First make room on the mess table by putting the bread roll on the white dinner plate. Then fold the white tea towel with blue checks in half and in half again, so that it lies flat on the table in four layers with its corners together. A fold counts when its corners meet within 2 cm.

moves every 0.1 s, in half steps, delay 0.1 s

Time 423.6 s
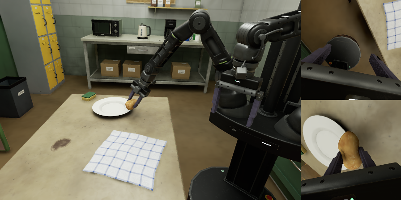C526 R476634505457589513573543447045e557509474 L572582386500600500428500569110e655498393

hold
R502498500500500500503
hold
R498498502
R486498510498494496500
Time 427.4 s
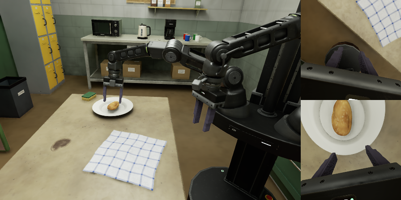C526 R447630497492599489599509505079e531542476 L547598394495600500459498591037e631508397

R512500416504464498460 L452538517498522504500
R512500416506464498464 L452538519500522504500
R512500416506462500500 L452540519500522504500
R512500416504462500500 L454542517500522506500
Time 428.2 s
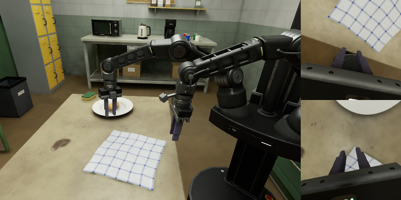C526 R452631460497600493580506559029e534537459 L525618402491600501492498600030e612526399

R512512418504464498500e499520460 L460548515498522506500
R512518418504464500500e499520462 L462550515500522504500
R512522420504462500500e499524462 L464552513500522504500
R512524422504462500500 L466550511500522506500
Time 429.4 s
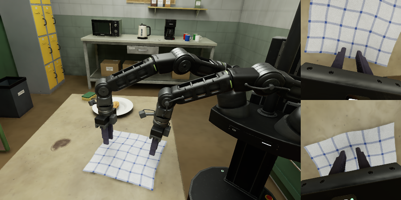C526 R456641423500600500528500596029e534547443 L508641408486599504529500596030e600549400

R502498502
hold
hold
L504496500
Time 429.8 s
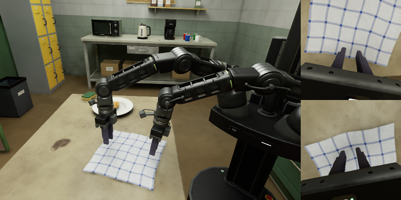C526 R456641423500600500528500596029e534547443 L508641408486599504529500596030e600549400

hold
hold
hold
R504508498 L506510500
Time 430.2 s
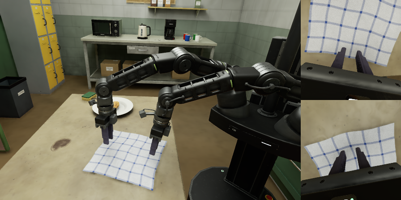C526 R456641423500600500529500596029e534547443 L508641408485599504529500596030e600549400

R504522496 L506522498
R506536496500498500500 L506536498500498500500
R504542494 L506544498
R504540496 L504540498
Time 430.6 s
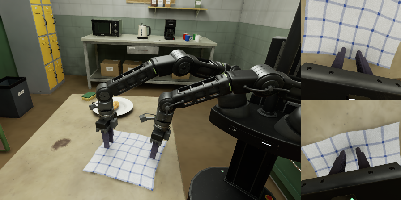C526 R456650422501600500528500596029e533551442 L509650407486599504528500596030e599552399

R504530498 L502532498
R502518500 L504520500
R502512500500500500470 L504512500498500500470
R504506500 L502504500
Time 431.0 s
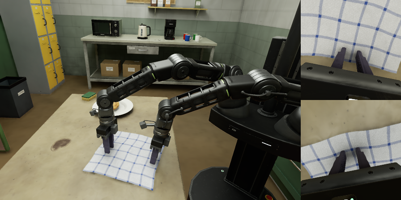C526 R456654422500600500528500596029e532554442 L509653407486599504528500596030e598555400

R504506500 L502506500500500500500
hold
R504506502500500500500
hold
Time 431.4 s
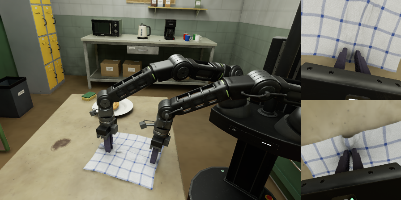C526 R456654422500600500528500596004e532554442 L509653407486599504528500596014e598556400

hold
hold
L506506500500500500500
hold
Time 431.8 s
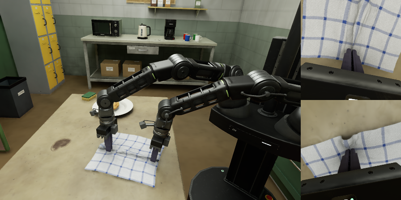C526 R456654422500600500528500596002e532554442 L509653407485599504528500596002e598556400

hold
R504488500 L506488500
R504468500 L506468500
R502442500498498500500 L502444500496500502500
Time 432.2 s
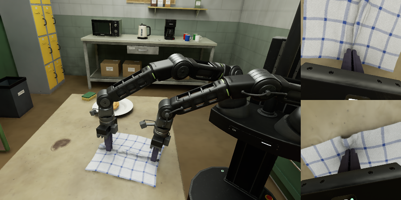C526 R456651422500600500528500596002e533552442 L509651407486599504527500596002e599553400

R504426502496498502500 L504428500490500502500
R504418502494500502500 L504418500484500504500
R504414502492502502500e516456510 L504416502480500505500
R502414506490506502500 L498416496478506505500
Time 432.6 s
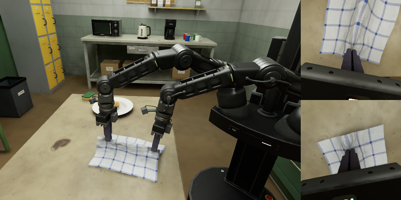C526 R456634423499600495527505596002e536541445 L509634407482598493527512595002e602542404

R500416512490512504500 L492416490478512507500
R499420522492522504500 L486418482478520507500
R501426528492528504500 L483426480478528509500
R501442528490530504500 L477444477478530511500
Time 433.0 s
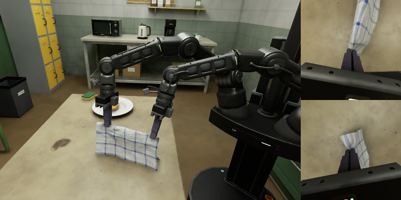C526 R456615427494599488544514589002e541530451 L505615403473594479542531585002e606535408

R503460528492530504500 L477462479478530511500
R505480528492530504500 L475480479480530511500
R505492526492528506500 L473492479482530514500
R505498526492528508500 L470496481482530516500
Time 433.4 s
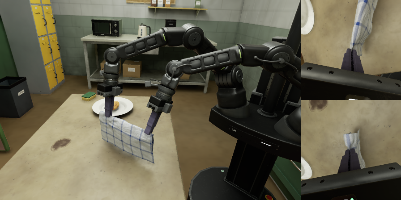C526 R456612433488598484560520578002e545522456 L499612399461588474555545570002e608532408

R509498524494530508500 L470498483484530518500
R511496522494530508500 L470498483484530518500
R511496522494530508500 L468498483486530518500
R511498522494530508500 L468498487486530520500
